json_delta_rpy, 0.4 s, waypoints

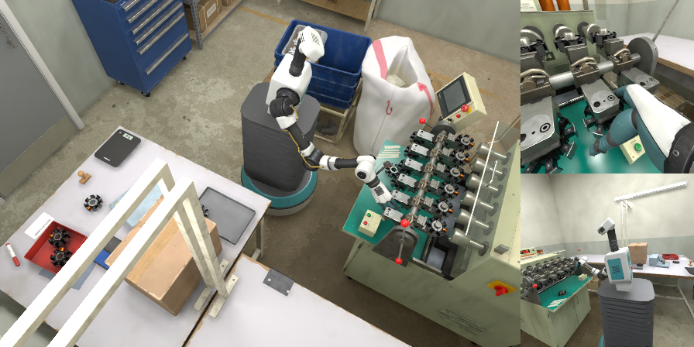R 704 -319 888, 52 35 -78, 62 -78 7, 96, tips 15 -11 123, 21 107 124, 4 105 126, -13 106 122, -28 103 103. Base. Camera 471 -1344 2469, -22 48 -85, 91 42 0

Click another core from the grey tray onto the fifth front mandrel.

{"arm": {"position": {"x": -25.7, "y": -10.7, "z": -18.3}, "rotation": {"roll": 0.1, "pitch": 0.2, "yaw": -7.9}, "thumb": {"thumb_x": 0.0, "thumb_y": -0.1, "thumb_z": 0.4}, "index": {"index_x": -0.9, "index_y": -2.7, "index_z": 0.9}, "middle": {"middle_x": 0.1, "middle_y": 0.3, "middle_z": 0.0}, "ring": {"ring_x": 0.1, "ring_y": -0.8, "ring_z": -0.1}, "little": {"little_x": 0.2, "little_y": 0.5, "little_z": -0.4}}, "base": {"forward": -0.1, "left": 0.0, "turn_left": 0.0}}
